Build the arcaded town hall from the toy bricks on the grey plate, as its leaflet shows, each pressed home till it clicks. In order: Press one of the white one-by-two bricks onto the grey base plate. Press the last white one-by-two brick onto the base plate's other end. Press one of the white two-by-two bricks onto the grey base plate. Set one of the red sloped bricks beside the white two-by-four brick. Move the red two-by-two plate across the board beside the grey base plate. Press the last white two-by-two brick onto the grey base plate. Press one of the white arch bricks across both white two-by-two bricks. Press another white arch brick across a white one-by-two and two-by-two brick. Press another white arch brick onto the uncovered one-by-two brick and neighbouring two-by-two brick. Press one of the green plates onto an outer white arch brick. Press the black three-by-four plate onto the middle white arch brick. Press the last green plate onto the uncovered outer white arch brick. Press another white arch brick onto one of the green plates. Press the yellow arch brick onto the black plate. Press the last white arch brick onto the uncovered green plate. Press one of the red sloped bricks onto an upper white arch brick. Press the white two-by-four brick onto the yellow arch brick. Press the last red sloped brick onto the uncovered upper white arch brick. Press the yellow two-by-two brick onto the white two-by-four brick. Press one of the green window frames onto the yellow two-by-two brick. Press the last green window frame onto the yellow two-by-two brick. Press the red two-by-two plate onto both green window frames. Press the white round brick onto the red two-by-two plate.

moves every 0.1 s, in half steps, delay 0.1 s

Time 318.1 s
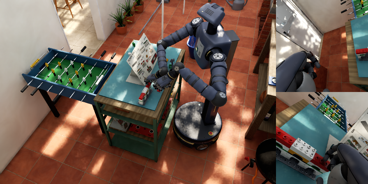C549 R498857581499600500411499546028t516519606i515579613m506544574r490540566l478539559e526805650 L515796518500600500599500513035t515488611i515419612m506457574r490460566l479461559e598770468

R501464503i501497495
R502478501i501496495
Ri501497496
hold
hold
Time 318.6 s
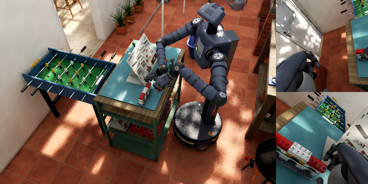C549 R498851581500600500411500546026t516519606i516575608m506544574r490540566l478539559e524801650 L516796518500600500599500513035t515488611i515419612m506457574r490460566l479461559e597770468

hold
Rt501498504i500503506m500500504
Rt502491513i501513515m499502521
Rt500481517i503523516m498523542
Rt498473513i505524510m500555545
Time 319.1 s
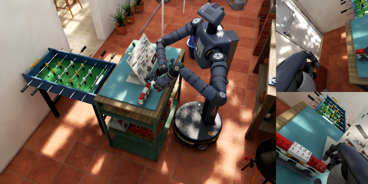C549 R498851581500600500411500546036t517513615i516584619m506543588r490540566l478539559e524801650 L516796518500600500599500513035t515488611i515419612m506457574r490460566l479461559e597770468

Rt499479505i505513503m501553529 L500500500
Ri505503501m502536510
Rt500496499i503502500m501518500
hold
hold
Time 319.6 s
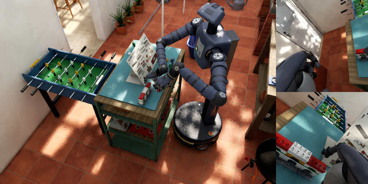C549 R498851581500600500411500546096t516489623i523603625m506603626r490540566l478539559e524801650 L516796518500600500599500513035t515488611i515419612m506457574r490460566l479461559e597770468

R500488509500494500500t499503501i500495501m500497500
R500478522500488500500t500511501i500485501m500489500
R503476550500480500500t500511501
R506480576500470500500t500512500i500489499m500489499
R513488599500462500500t500510500i500491500m500489500e502480631
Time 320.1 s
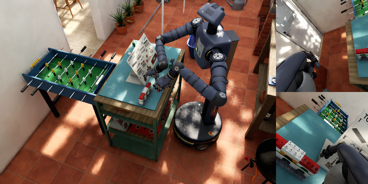C549 R498847589500600500406500535079t515499625i523591626m506596626r490540566l478539559e523799658 L516796518500600500599500513035t515488611i515419612m506457574r490460566l479461559e598770468

R522494612500458500500t500511500i500495500m500488500e515474649
R531500617500456500500t500506500i500495500m500495500e533472658
R536504615500454500500t500504500m500496500e552470656
R540506612500454500500t500502500e572468652
R542508611501454498500t500508500i500496500m500495499r500501498l501500499e590464645
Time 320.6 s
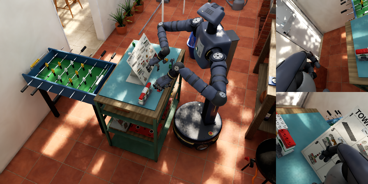C549 R505846619499600500400499494059t515510625i523583625m506584625r490540566l478539559e530792698 L515796518500600500599500513035t515488611i515419612m506457574r490460566l479461559e598770468

R544512612501456498500t500501500i500499500m500499500r499500500l501500500e608458636
R547514611500456500500i500501500r500500501e624452621
R550518608500454500500r500500501
R554520605501454498500l500500501
R556522602501456498500
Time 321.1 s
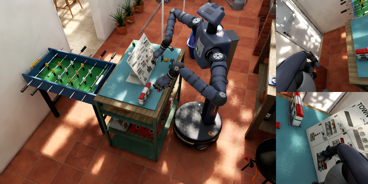C549 R519850649500600501412500452056t515512625i523582625m506582625r490540566l479539559e561781733 L516796518500600500599500513035t515488611i515419612m506457574r490460566l479461559e598770468

R555526595498458499500
R547526582498462499500
R539524567500468500500
R536526559500470500500
R534532554500470500500
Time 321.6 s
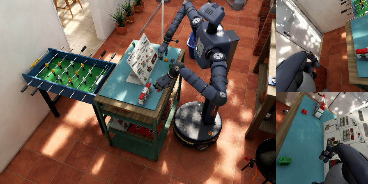C549 R532857672500600500434500425056t515511625i523583625m506582625r490540566l479539560e590769743 L516796518500600500599500513035t515488611i515419612m506457574r490460566l479461559e598770468

R534538549500472500500
R528540540500474500500
R517538524500480500500
R506530510502488501500
R501516503
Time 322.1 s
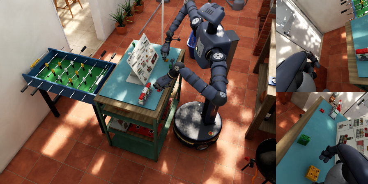C549 R539867682500600500452500412056t515511625i523583625m506582625r490540566l479539560e595767743 L516796518500600500599500513035t515488611i515419612m506457574r490460566l479461559e598770468

R500504500500498500500
hold
hold
hold
R499518497t500508500i500492500m500492500
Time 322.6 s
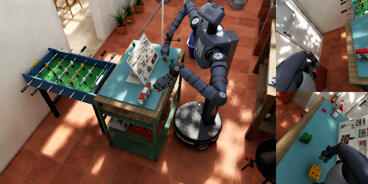C549 R539868682500600500453500412056t515511625i523583625m506582625r490540566l479539560e593768743 L516796518500600500599500513035t515488611i515419612m506457574r490460566l479461559e598770468

R499536497t500512500i500488500m500488500
R500534500t500512500i500488500m500488500
R500520500t500511500i500488500m500488500
R500508500t500510500i500489500m500488500
R502502501t500507500i500495500m500497500
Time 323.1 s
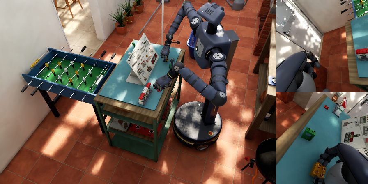C549 R539875682500600500453500412029t515524625i524568626m506568626r490540566l479539560e589770743 L515796518500600500599500513035t515488611i515419612m506457574r490460566l479461559e598770468

Rt501511497i499496498m500495497r500500499l500500499
R504500502t502523492i499491496m499490494r500500497l500500497
R502486501t503532487i498485495m499484493
R499466497t503531488r500500497
R490442480t503532488i498483495m500483493r500500497l501501498
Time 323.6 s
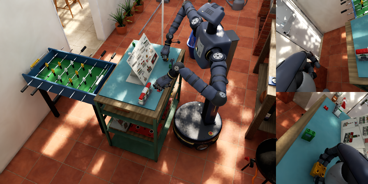C549 R539872682500600500453500412026t515526624i524567625m506567625r490540563l479540557e590770743 L515796518500600500599500513035t515488611i515419612m506457574r490460566l479461559e598770468

R479430455t503531488l501501498
R464432427r500500497l501501498
R453440407r500500497l500500498
R447450397
R445460392498498499500m498483493r500501497l500500498e399536474
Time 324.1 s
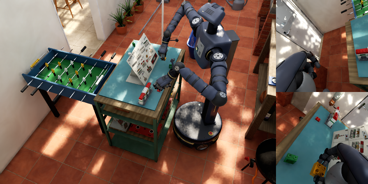C549 R531855665500600500454500411026t515526624i524567625m507567625r490540559l479540554e587771742 L516796518500600500599500513035t515488611i515419612m506457574r490460566l479461559e598770468

R445466387
R445468387
R448474386500500500500r499501499l500501498
R445478387
R446480386
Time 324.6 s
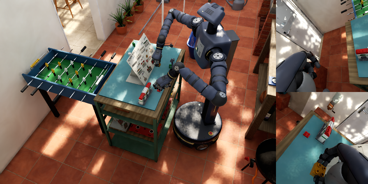C549 R515847634500600500455500411026t515526624i524567625m506567625r490541557l478541552e557780730 L516796518500600500599500513035t515488611i515419612m506457574r490460566l479461559e598770468

R446482386r500502499
R446486386499498502500e416514402
R446488386e424506395
R446490386e434506391
R446492386e445506387
